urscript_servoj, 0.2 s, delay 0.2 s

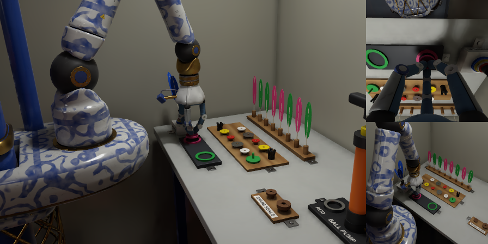R joints -8 26 7 131 -7 24 -32, 391 85 50, 0 0 -100, 60 80 0, 0, tips 0 -7 146, 8 4 146, -7 4 146. Torso joints 533. Base. Camera -19 -911 475, 34 88 -35, 92 -38 -6
servoj([-0.1411, 0.4461, 0.1242, 2.2781, -0.1290, 0.4261, -0.5589])
rq_move(255)
set_thumb([0.000, -0.007, 0.146])
set_index([0.008, 0.004, 0.146])
set_middle([-0.007, 0.004, 0.146])
set_torso([0.533])
set_base([0.000, 0.000, 0.0000])

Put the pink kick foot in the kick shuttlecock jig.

servoj([-0.1511, 0.4789, 0.1139, 2.2811, -0.1383, 0.3888, -0.5494])
set_thumb([0.000, 0.005, 0.139])
set_index([-0.009, -0.005, 0.135])
set_middle([0.009, -0.005, 0.135])
